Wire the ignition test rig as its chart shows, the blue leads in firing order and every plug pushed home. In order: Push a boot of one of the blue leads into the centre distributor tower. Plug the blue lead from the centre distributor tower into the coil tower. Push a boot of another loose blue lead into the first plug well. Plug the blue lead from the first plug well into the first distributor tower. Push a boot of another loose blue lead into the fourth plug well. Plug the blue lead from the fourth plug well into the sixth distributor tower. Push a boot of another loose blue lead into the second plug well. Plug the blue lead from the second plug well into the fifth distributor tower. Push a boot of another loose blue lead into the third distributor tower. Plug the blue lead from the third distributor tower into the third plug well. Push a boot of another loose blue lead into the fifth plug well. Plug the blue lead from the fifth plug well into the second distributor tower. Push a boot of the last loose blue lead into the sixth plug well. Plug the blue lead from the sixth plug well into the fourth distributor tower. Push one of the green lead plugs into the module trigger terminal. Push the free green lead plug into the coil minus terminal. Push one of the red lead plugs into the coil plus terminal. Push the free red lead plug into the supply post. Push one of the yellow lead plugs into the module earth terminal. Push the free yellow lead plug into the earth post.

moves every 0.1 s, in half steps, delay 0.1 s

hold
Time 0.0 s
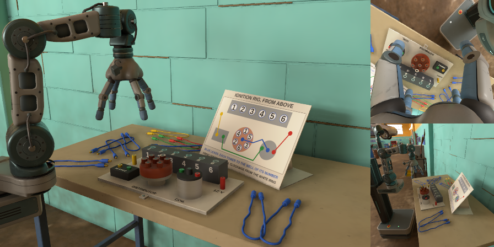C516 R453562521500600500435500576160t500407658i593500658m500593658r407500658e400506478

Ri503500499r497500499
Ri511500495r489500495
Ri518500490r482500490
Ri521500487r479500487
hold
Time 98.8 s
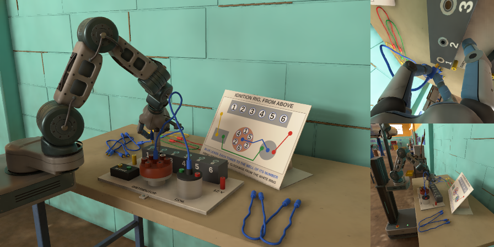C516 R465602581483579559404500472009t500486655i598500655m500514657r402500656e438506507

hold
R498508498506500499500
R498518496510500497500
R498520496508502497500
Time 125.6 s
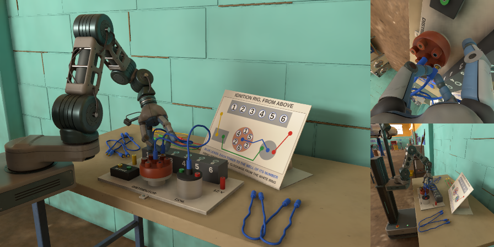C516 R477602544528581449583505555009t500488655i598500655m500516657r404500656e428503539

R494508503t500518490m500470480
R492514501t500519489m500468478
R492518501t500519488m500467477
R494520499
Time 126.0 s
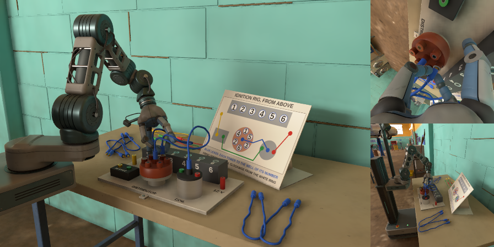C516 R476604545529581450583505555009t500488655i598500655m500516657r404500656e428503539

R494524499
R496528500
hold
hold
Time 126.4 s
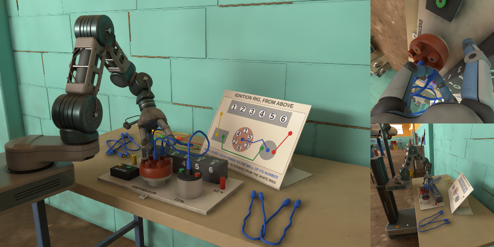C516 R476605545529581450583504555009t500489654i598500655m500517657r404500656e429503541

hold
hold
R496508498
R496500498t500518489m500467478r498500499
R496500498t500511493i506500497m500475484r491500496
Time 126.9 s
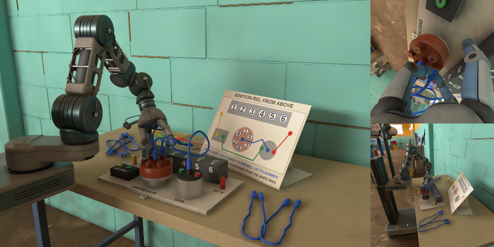C516 R476605545529581450583504555009t500489655i598500655m500517657r405500656e428503540

R494500497t500499499i518500490m500491495r482500490
Rt500490502i517500490m500504500r474500484
Rt500489503i517500488m500505501r476500484
Rt500490503i511500491m500505501r479500484
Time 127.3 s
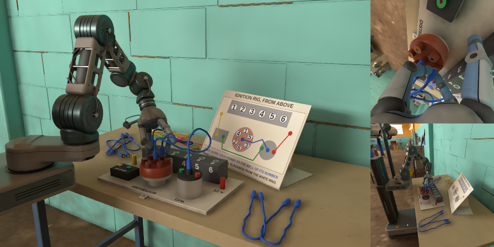C516 R476605545529582450583505556017t500484655i613500647m500519657r391500650e428503540

R501496494t500496501i509500492m500504500r482500484
R500486498i506500495m500502500r483500484
R495474506t500501500m500500499r485500484
R486458517m500499500r486500485
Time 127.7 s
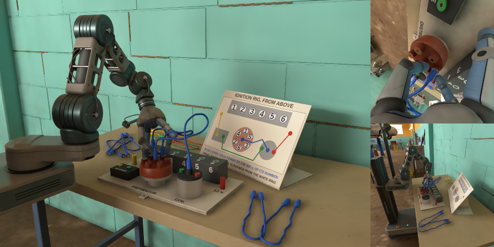C516 R475604546528582450583506556027t500477657i623500639m500523657r379500640e427503540

R473448529502502502500
R455454542506502503500
R440466552508502503500r489500487
R432474557508500503500
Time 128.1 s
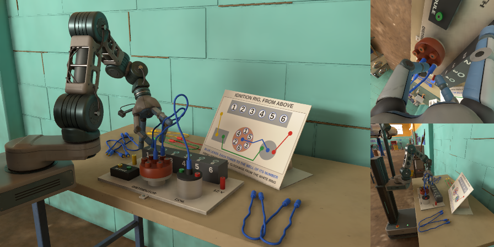C516 R468595554527584452583505556026t500478657i624500638m500522657r375500637e423500538

R429478559506500505500
R429478559506502505500r492500491
R429480559506502505500r493500492
R432480557506502503500r494500492
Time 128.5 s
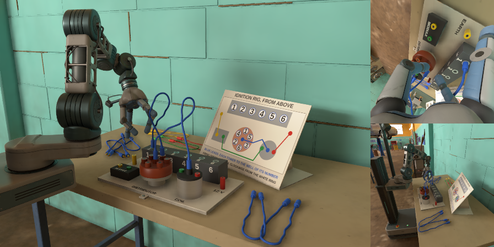C516 R453591566524587457583505556026t500478657i624500638m500522657r372500634e418499540

R436482552506500503500r496500495
R451486541504500502500r498500497
R469492525502502502500r495500494
R485496512r498500497
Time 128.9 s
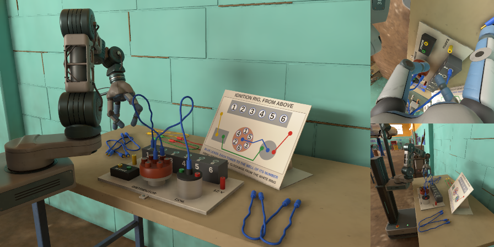C516 R441587576522589461583504556026t500478657i624500638m500522657r370500632e415498543

R496500504502500500500r502500501
Rr503500503
R500500500500500500500r501500501
Rr501500502
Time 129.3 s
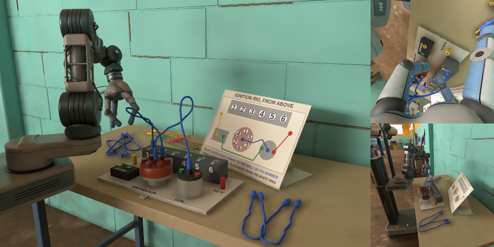C516 R440587577522590461583504556026t500478657i624500638m500522657r376500637e415498543

Rr501500501
hold
hold
R491496507504500502500
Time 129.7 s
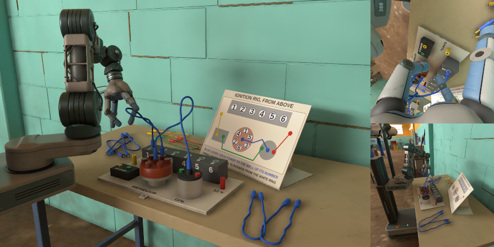C516 R440587577522590461583504556026t500478657i624500638m500522657r376500638e415498543

R478490518508500505500
R460480532512500505500
R449476549515500508500
R445478569519502510500
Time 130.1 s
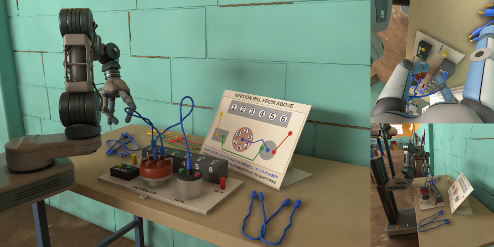C516 R434584583519593467583503556026t500478657i624500638m500522657r376500638e414498541

R449482583521506512500e503510512
R461488601523508512500
R472496612523510510500
R477500622523512510500
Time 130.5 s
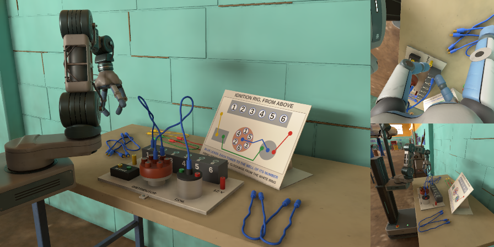C516 R424581602511598481585501553026t500478657i624500638m500522657r376500638e414500548

R479504624523512510500
R485506623521512510500
R489510626517512508500
R495516628514514505500
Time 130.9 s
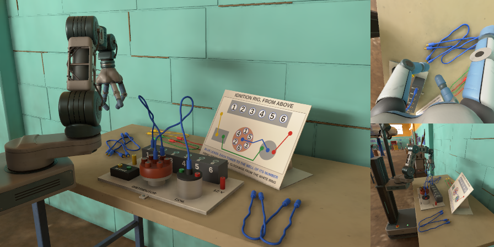C516 R420581625504600492589500546026t500478657i624500638m500522657r376500638e415504559

R499520627512514505500
R505524625508512503500
R509526622506512503500
R508526611504512500500
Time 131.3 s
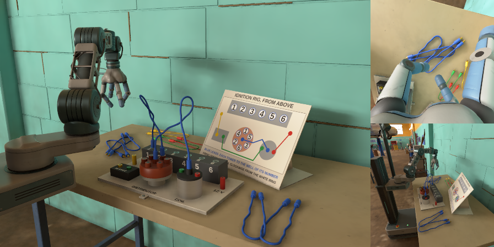C516 R419586654500600499593500537026t500478657i624500638m500522657r376500638e414518587

R510522594502510500500
R507516567502506500500
R505512545502504498500
R504506521
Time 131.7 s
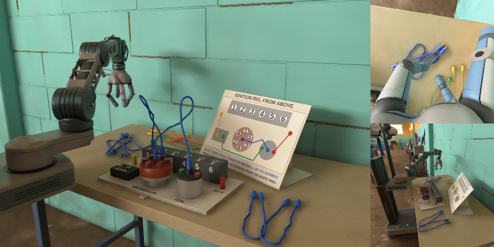C516 R420589671499600499595501531026t500478657i624500638m500522657r376500638e412527600

R501502506
hold
R502500500
hold
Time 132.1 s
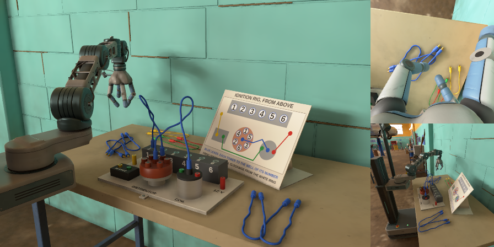C516 R421590674500600500595500531026t500478657i624500638m500522657r376500638e411529603

hold
hold
R498512500500502500500
R498528502500504500500
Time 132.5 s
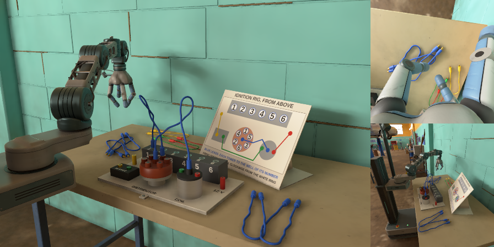C516 R421591674500600500595500530026t500478657i624500638m500522657r376500638e411529603

R496550502500506500500
R492566503502506500500
R491574505502506500500e506526503
R492570503500508502500
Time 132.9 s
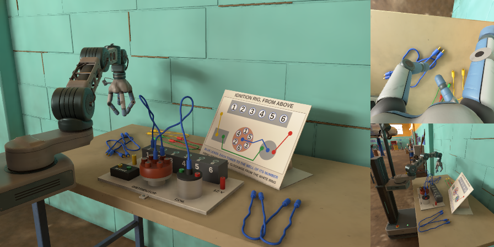C516 R419604675500600500597500526026t500478657i624500638m500522657r376500638e411533603

R494554503500506502500
R496536502502504500500
R498518500
hold
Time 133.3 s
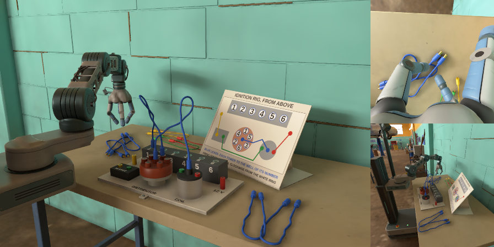C516 R418613675500600500597500522026t500478657i624500638m500522657r376500638e412536604

hold
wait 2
R495514508
R489530513
R480548518498500500500
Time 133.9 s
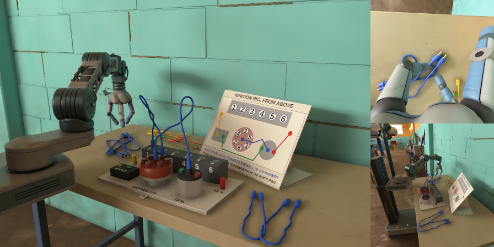C516 R418613676500600501597500522026t500478657i624500638m500522657r376500638e412537604

R480556520
R487550513
R495536506
R504520500
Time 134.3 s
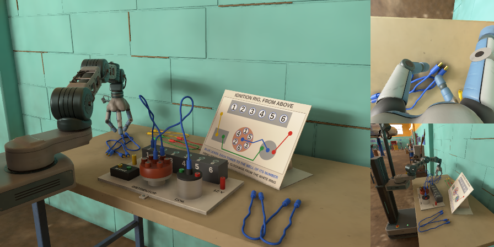C516 R414625679500600499597500522026t500478657i624500638m500522657r376500638e408544609

R508514501
R508512501
R508512501
R508510503
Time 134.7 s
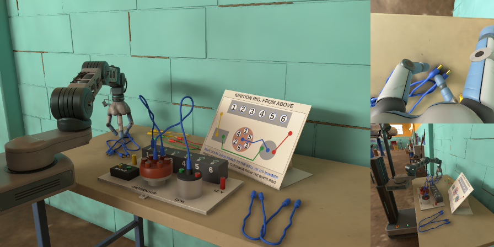C516 R416628679500600500597500522025t500478657i624500638m500522657r376500638e409546610

R510506503
hold
R502500500
hold
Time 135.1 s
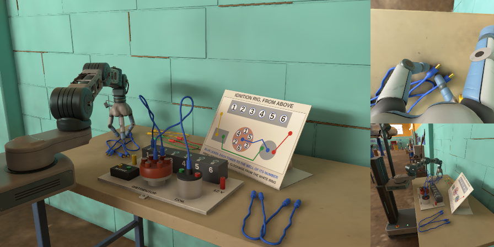C516 R417629680500600500597500522025t500478657i624500638m500522657r376500638e410547610

hold
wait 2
Rt500505500m500495500
hold
Rt500505500m500495500
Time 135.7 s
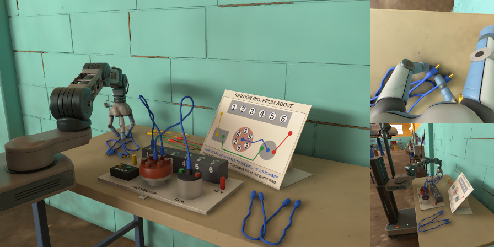C516 R417629680500600500597500522021t500480658i624500638m500520657r376500638e410547610

Rt500505500m500495500
Rt500505500m500495500
Rt500505500m500495500
Rt500502498m500496497
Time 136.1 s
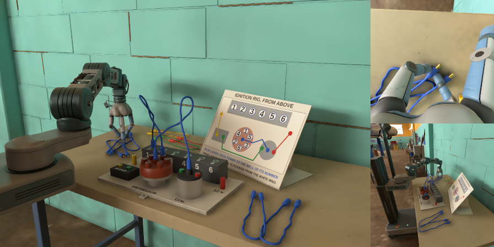C516 R417629680500600500597500522013t500485658i624500638m500516658r376500638e410547610

Rt500505496i497500503m500490494r503500503
Rt500509494i493500506m500485491r507500506
Rm500487493r507500506
R500494500i493500506r507500506
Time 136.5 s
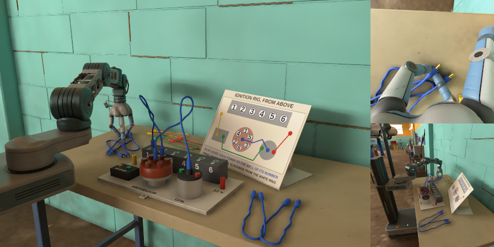C516 R417629680500600500597500522010t500485657i620500641m500515657r379500641e410547610

R500482500t500508496i493500505r507500505
R500464500500496500500i493500505r507500505
R500442500500490500500i493500505r507500505
R503422490500478500500i493500505r507500505e506470485
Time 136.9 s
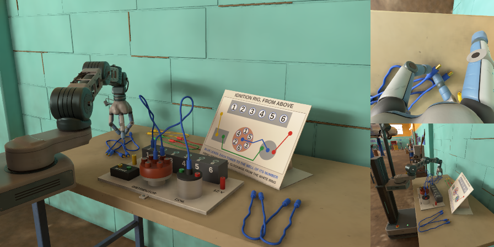C516 R417626680500600500597500523010t500486657i613500647m500515657r387500647e410545610

R506404477500464500500i493500505r507500505
R516414445500448500500
R524450408498436500500i498500501r501500501
R533482381498432500500i501500499r497500498
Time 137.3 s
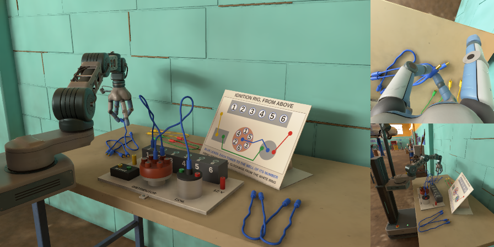C516 R418608675500600501588499547010t500486657i606500652m500515657r394500652e412535603

R535496373498430500500
R531498373498430500500i499500500
R530500372498430500500i497500502m500487493
R531500373498430500500i496500502
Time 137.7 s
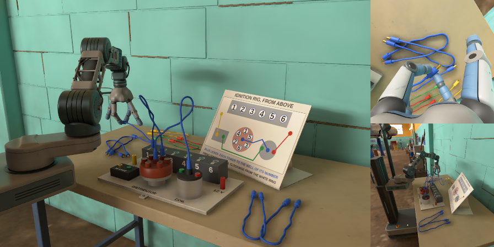C516 R426606646501600501548498588010t500486657i606500652m500515657r392500651e420517573

R533500373498430500500i496500502
R533500373498430500500e515466391
R531500373498430500500i497500501
R531498375496430500500i497500501
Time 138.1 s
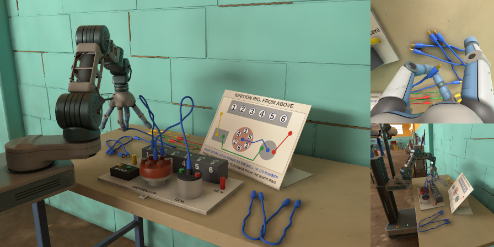C516 R433606619501600502498498600010t500486657i601500654m500515657r391500651e423509550

R531498377496430500500
R531500377496432500500i497500501
R533500375498432500500
R528512390498438498500
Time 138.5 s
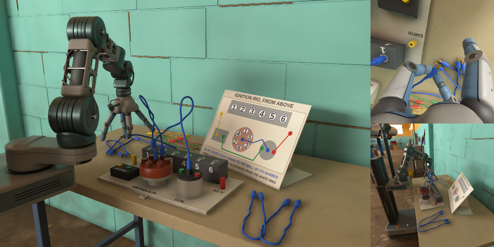C516 R439606592501600502449499586010t500486657i598500655m500515657r391500651e423502529

R521532416498452498500
R514542447498470498500
R506540477
R501528494
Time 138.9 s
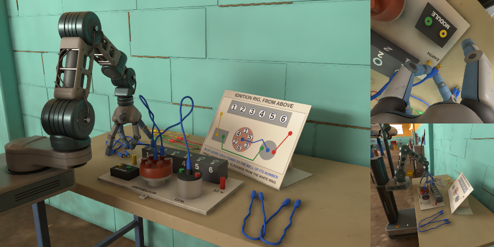C516 R443612576502600502425500566010t500485657i597500656m500515657r391500651e423502523

R500514500500500500500
hold
hold
hold
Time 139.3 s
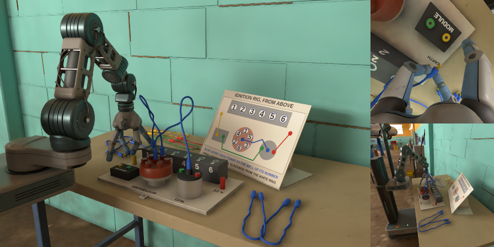C516 R443615576502600502425500566010t500485657i597500656m500515657r391500651e424502524

hold
hold
R500508500t500510495i502500500m500484491r499500499
R498516500t500516491i503500499m500475484r498500499
R496518498t500518490i501500499m500472482
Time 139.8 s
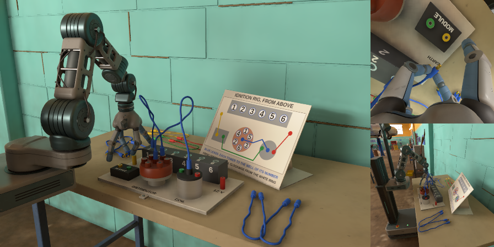C516 R443616576502600502425500566010t500486657i598500656m500515657r391500650e424503525

R494516495500500498500r499500500
R497516494i499500500
R498520496i499500501
R500522498
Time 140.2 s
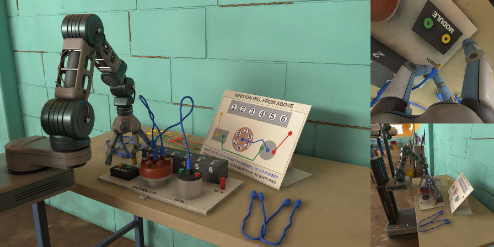C516 R443619576503600503425500566009t500486656i598500655m500514656r390500650e424503526

R504520502
R504512502
hold
hold
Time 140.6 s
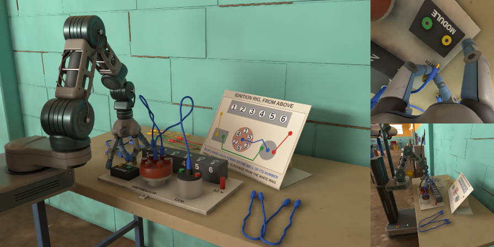C516 R443622575503600502425500566009t500486656i597500656m500514656r390500650e424504528

hold
hold
hold
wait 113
R502500502
